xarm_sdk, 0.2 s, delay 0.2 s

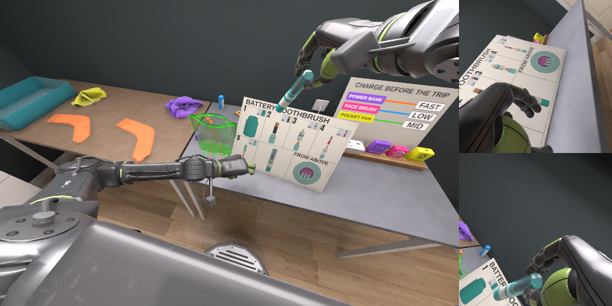R 451 -46 463, 44 19 -87, 75 45 48, 17, tips 14 30 124, 23 60 125, 6 62 126, -10 43 56, -22 42 51. L 412 54 81, 41 -20 -89, -38 85 -37, 50, tips 15 -14 124, 23 -79 126, 7 -79 125, -10 -40 66, -21 -39 60. Base. Camera 95 22 617, 59 17 -79, 27 -96 0
right.set_servo_cartesian([451.3, -45.6, 463.2, 151.1, 3.1, 119.1])
right.set_gripper_position(147)
right.move_thumb(14.1, 29.8, 124.1)
right.move_index(23.3, 60.2, 125.0)
right.move_middle(6.4, 62.4, 125.6)
right.move_ring(-9.8, 42.8, 55.8)
right.move_little(-22.0, 41.9, 51.2)
left.set_servo_cartesian([411.5, 53.9, 81.4, -157.6, 16.1, -149.7])
left.set_gripper_position(440)
left.move_thumb(15.3, -14.3, 124.3)
left.move_index(23.5, -79.1, 125.7)
left.move_middle(6.8, -78.9, 125.5)
left.move_ring(-9.8, -40.2, 65.7)
left.move_little(-21.0, -38.7, 59.8)
base.move(0.0, 0.0, 0.0)

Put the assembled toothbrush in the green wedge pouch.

right.set_servo_cartesian([451.3, -45.8, 463.4, 151.1, 3.1, 119.2])
right.set_gripper_position(16)
right.move_thumb(16.1, 50.5, 117.2)
right.move_index(22.0, 51.2, 121.7)
right.move_middle(5.9, 50.8, 120.3)
right.move_ring(-9.9, 42.9, 55.5)
right.move_little(-21.4, 41.1, 51.8)
left.set_servo_cartesian([411.6, 53.8, 81.4, -157.7, 16.1, -149.7])
left.set_gripper_position(442)
left.move_thumb(15.1, -13.9, 124.3)
left.move_index(24.0, -78.8, 125.3)
left.move_middle(6.8, -79.4, 125.0)
left.move_ring(-9.8, -41.0, 65.7)
left.move_little(-20.7, -38.8, 59.9)
base.move(-4.3, 82.3, 0.2)
